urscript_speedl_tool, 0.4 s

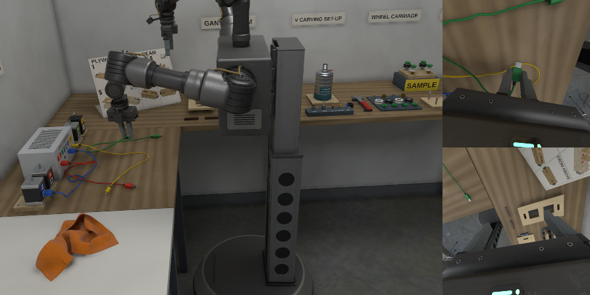R -255 464 1924, 0 100 0, 2 0 100, 110. L -398 705 1509, 9 100 4, 98 -7 -21, 18. Base. Camera 1628, -1 45 89, 100 3 0

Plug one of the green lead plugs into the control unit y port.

speedl(in_tool([0.000, 0.000, 0.000, 0.00, 0.00, 0.00]), a=5) # right
rq_move(0) # right
speedl(in_tool([-0.103, -0.103, -0.011, 0.40, -0.01, -1.42]), a=5) # left
rq_move(255) # left
set_base([0.000, 0.000, 0.000])
